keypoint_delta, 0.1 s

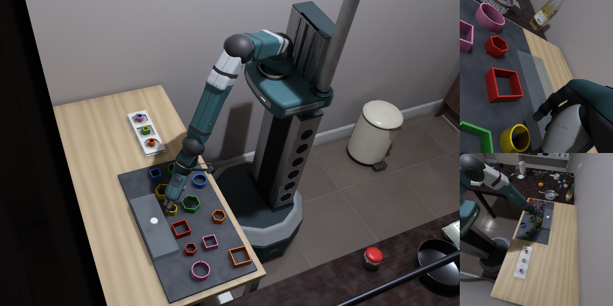R -38 1426 1043, -11 99 6, -43 1 -90, 34, tips 15 13 124, 15 80 126, 6 43 74. Base. Camera 2287, 9 73 67, 99 -12 0

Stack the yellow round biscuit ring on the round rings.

R502501501497501493501499501t500501500m500500500 B500500500
